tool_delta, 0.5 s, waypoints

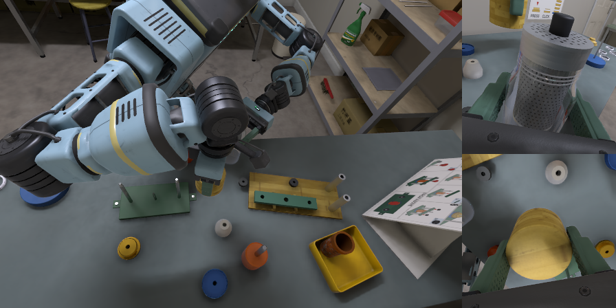R 13 452 238, -2 100 -1, -18 -1 -98, 65. L 68 512 406, -68 15 -72, -72 0 69, 66. Base. Camera 638, 11 83 55, 99 -13 0

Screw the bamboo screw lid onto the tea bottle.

R527327418500501461494 L500500500500500500489 B500500500
